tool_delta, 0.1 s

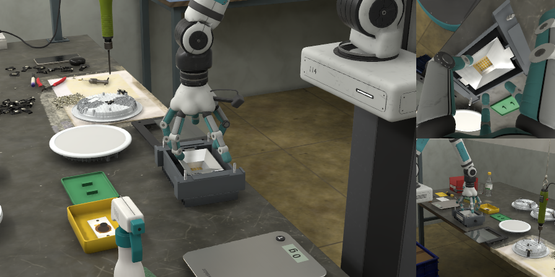R -31 621 1413, 0 100 0, -95 0 -31, 84, tips 0 -50 146, 113 -37 129, 30 41 146, -29 40 146, -112 -36 129. Camera 716, 0 39 92, 100 0 0

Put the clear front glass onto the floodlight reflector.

R501500499500500500499t500500500i499500501m500500500r500499500l500500500
